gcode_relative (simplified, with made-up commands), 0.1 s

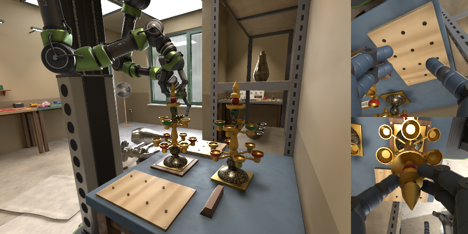R 401 4 300, -1 0 -100, -99 -15 1, 22, tips 0 -20 144, 12 18 145, -12 20 146. L 305 241 168, 18 -10 -98, 51 86 0, 40, tips 0 29 145, 12 -28 147, -12 -28 146. Base. Camera 748 -556 333, -51 84 -19, 86 51 -3

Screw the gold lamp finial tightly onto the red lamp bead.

T1 G91 G1 X-0.1 Y-0.3 Z0.2 A-0.1 B0.0 C-11.4 S7.1
T1 M100 (thumb) 0.0 1.0 0.3
T2 G91 G1 X0.0 Y0.0 Z0.0 A0.0 B0.0 C0.0 S40.7
